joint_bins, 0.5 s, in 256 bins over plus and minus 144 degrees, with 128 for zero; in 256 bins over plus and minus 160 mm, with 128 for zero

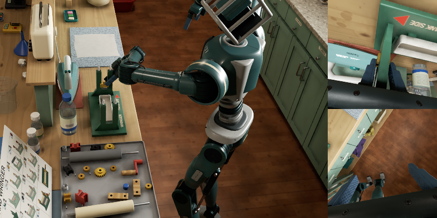R joints 134 75 -107 131 -78 93 -125, 356 -289 1193, 26 1 -96, 0 -100 -1, 110. L joints 83 14 -106 81 -134 90 117, 580 119 968, 51 45 -74, -66 75 0, 27. Torso joints 485. Base. Camera -415 1521 2286, 33 -68 -65, -86 -50 9

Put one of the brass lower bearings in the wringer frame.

128 128 128 128 128 128 128 255 126 127 127 126 127 127 129 43 128 128 128 128
